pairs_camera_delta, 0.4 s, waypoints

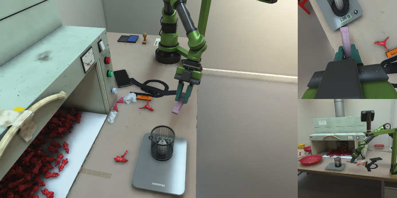R 132 1 754, -23 95 22, -88 -30 36, 24. Camera 615, -1 -75 -66

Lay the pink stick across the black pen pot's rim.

position x=-47 y=+24 z=-102 rotation rx=-0.3 ry=-10.2 rz=-8.6 grip=-3
